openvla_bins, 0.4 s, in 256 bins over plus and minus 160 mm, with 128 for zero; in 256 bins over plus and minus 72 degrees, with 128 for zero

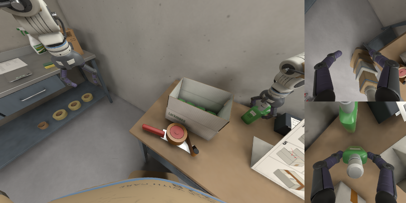R 593 54 568, 24 61 75, 19 73 -65, 58, tips 0 -38 146, 0 37 146. L -302 -85 454, -5 53 85, 95 -24 21, 70, tips 0 44 146, 0 -43 146. Base. Head 4 48. Camera 563, 0 -67 -75

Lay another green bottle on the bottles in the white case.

128 124 123 128 128 128 79 128 146 123 128 103 120 128 128 128 128 128 128 141 128 128 128 128 128 128 128 128 128 128 128
